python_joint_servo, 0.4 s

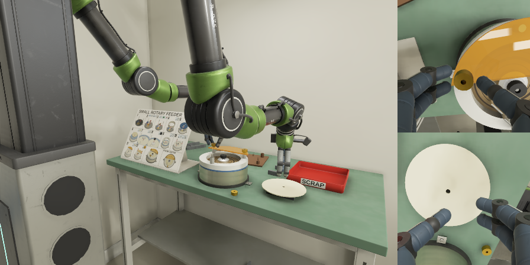R joints 10 5 87 22 -58 145, 559 -266 99, 0 0 -100, -94 -33 0, 31, tips 0 -25 145, 12 24 147, -12 24 147. L joints -10 31 57 36 -92 84, 629 71 139, 2 6 -100, -27 -96 -6, 30, tips 0 25 146, 12 -23 147, -12 -23 146. Torso joints 826. Base. Camera -274 -501 409, 79 58 -20, 59 -81 -1
right.servo_j([0.167, 0.088, 1.522, 0.376, -1.004, 2.538])
right.gripper.move(0.031)
right.move_thumb(0.000, -0.025, 0.145)
right.move_index(0.012, 0.024, 0.147)
right.move_middle(-0.012, 0.024, 0.147)
left.servo_j([-0.168, 0.546, 0.990, 0.632, -1.599, 1.461])
left.gripper.move(0.030)
left.move_thumb(0.000, 0.025, 0.146)
left.move_index(0.012, -0.023, 0.147)
left.move_middle(-0.012, -0.023, 0.146)
torso.move(0.826)
base.move(0.000, 0.000, 0.000)

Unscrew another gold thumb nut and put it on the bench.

right.servo_j([0.167, 0.087, 1.523, 0.376, -1.005, 2.538])
right.move_thumb(0.000, -0.024, 0.145)
left.servo_j([-0.219, 0.776, 0.582, 0.302, -1.931, 0.506])
left.gripper.move(0.031)
left.move_index(0.012, -0.024, 0.147)
